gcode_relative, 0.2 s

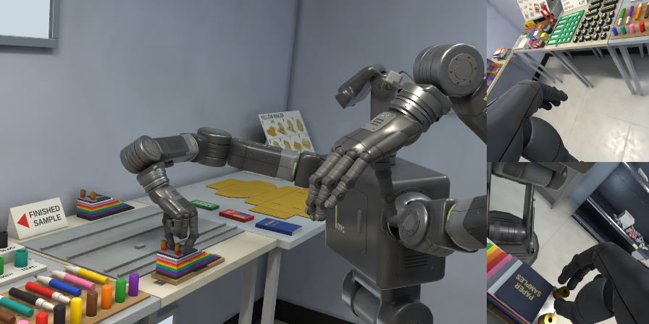R 474 -103 93, -1 1 -100, -77 64 1, 18, tips 15 30 125, 24 63 126, 6 63 125, -10 40 66, -22 40 59. L 382 495 353, 0 0 -100, -100 0 0, 96, tips 15 12 123, 21 -106 124, 4 -106 125, -13 -107 122, -28 -104 102. Base. Camera 788 1195 556, -32 -93 -19, -95 31 10

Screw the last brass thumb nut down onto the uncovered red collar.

T1 G91 G1 X-0.2 Y0.3 Z0.4 A0.3 B0.2 C19.9 S10.7
T1 M100 (thumb) -0.1 4.5 0.0
T1 M100 (index) -0.1 -4.6 0.0
T1 M100 (middle) -0.3 -3.7 -0.3
